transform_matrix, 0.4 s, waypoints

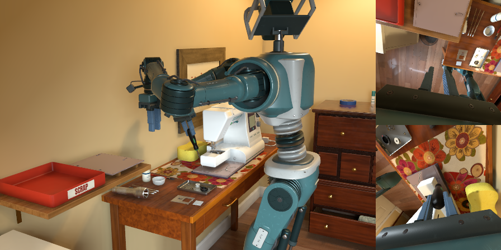R 507 -184 952, -27 -17 -95, 95 -21 -23, 25. L 357 328 1098, 0 0 -100, -1 -100 0, 23. Base. Camera -393 1389 1382, 49 -85 -21, -87 -50 -2
right matrix: 0.155 0.950 -0.270 0.507 0.963 -0.207 -0.175 -0.184 -0.222 -0.233 -0.947 0.952; gripper: 0.025
left matrix: 1.000 -0.006 0.003 0.357 -0.006 -1.000 0.002 0.328 0.002 -0.002 -1.000 1.098; gripper: 0.023
base: 0.000 0.000 0.000

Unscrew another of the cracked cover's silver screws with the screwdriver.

right matrix: 0.504 0.820 -0.270 0.507 0.813 -0.557 -0.173 -0.185 -0.292 -0.132 -0.947 0.949; gripper: 0.000
left matrix: 1.000 -0.001 0.000 0.357 -0.001 -1.000 0.001 0.328 0.000 -0.001 -1.000 1.098
